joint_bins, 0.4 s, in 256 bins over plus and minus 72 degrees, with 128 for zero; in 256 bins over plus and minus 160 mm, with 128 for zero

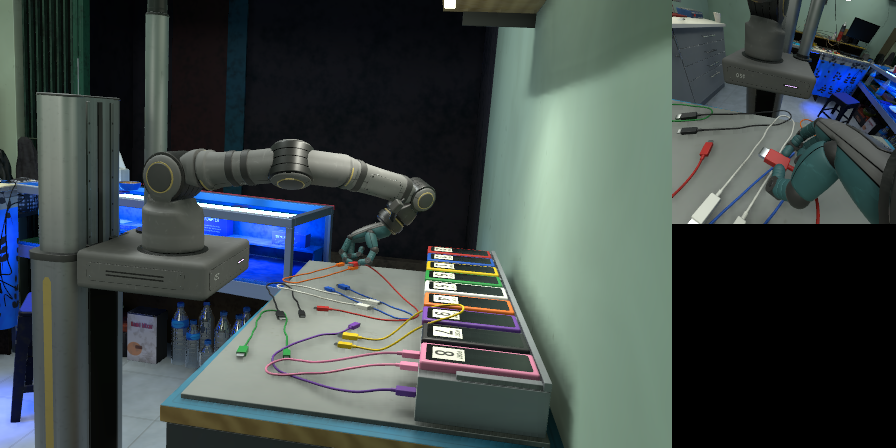R joints 10 77 64 57 133 -115 73, 447 92 929, -11 -50 -86, -94 33 -8, 5, tips 15 27 90, 15 52 91, 5 38 55. Torso joints 587. Base. Camera 618 -1233 1250, -16 97 -17, 98 17 6

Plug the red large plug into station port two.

98 120 97 118 126 130 80 0 128 130 127 128 127 127 128 128 128 128 128 128 128
